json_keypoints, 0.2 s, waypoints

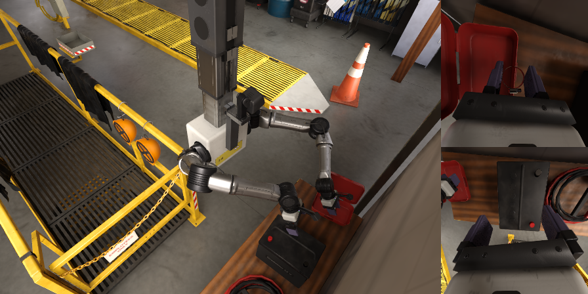R 616 -126 333, 39 14 -91, 34 -94 0, 94. L 674 216 73, 55 10 -83, 18 -98 0, 41. Base. Camera 756 -680 1363, -48 44 -76, 68 73 -1
{"right": {"points": [568.7, -142.8, 441.8, 596.6, -72.1, 332.9, 635.4, -179.3, 332.9]}, "left": {"points": [608.1, 203.6, 172.8, 679.8, 186.1, 73.4, 668.7, 245.8, 73.5]}, "base": [0.0, 0.0, 0.000]}

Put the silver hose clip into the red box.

{"right": {"points": [568.1, -143.0, 441.5, 596.1, -72.1, 332.7, 634.8, -179.3, 332.5]}, "left": {"points": [607.7, 203.4, 172.7, 678.7, 189.2, 73.1, 668.7, 242.6, 73.2]}, "base": [7.5, 0.7, 0.068]}
